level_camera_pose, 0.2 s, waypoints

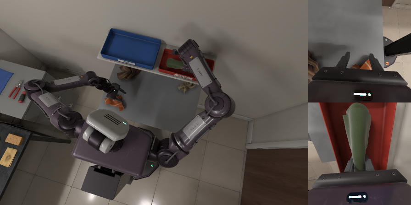R 195 908 490, 4 99 15, 27 -15 95, 28. L -231 1168 383, 54 82 -17, -29 -1 -96, 60. Base. Camera 2041, 0 96 28, 100 0 0
R549727373504599515527485595028 L442792346554582483471499404060 B500500500

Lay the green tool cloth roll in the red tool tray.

R549728374504599515527485595068 B501499500
